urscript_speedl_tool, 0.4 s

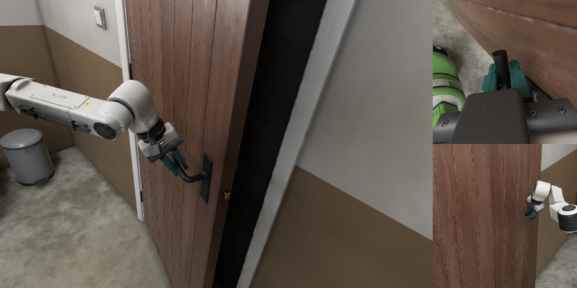R -56 436 519, 48 87 9, 76 -47 44, 20. Camera 1442, 6 56 83, 99 -11 0

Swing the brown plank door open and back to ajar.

speedl(in_tool([0.008, 0.106, 0.057, -0.02, 0.08, -0.16]), a=5)
rq_move(255)
